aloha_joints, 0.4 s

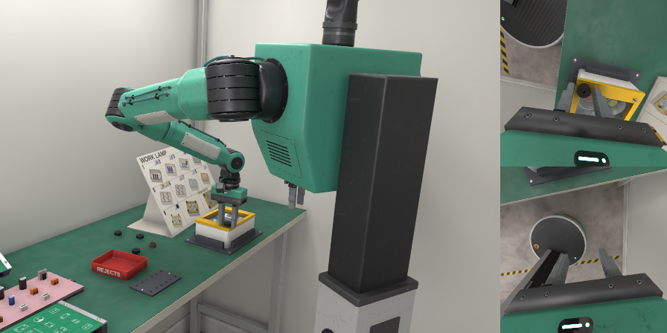R joints 66 45 -99 135 -120 85 63, 345 -150 180, 0 0 -100, 50 -87 0, 56. L joints 78 18 -116 100 72 -64 -148, 474 22 94, 0 -1 -100, 84 55 0, 34. Torso joints 799. Base. Camera -737 696 635, 83 -51 -24, -51 -86 6
[1.365, 0.309, -2.018, 1.748, 1.256, -1.111, -2.576, 0.31, 1.151, 0.780, -1.721, 2.351, -2.101, 1.478, 1.096, 0.51, 0.799, 0.000, 0.000, 0.000]

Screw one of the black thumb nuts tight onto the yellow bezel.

[1.292, 0.341, -1.923, 1.749, 1.211, -1.185, -1.766, 0.31, 1.152, 0.781, -1.720, 2.352, -2.100, 1.478, 1.096, 0.51, 0.799, 0.000, 0.000, 0.000]
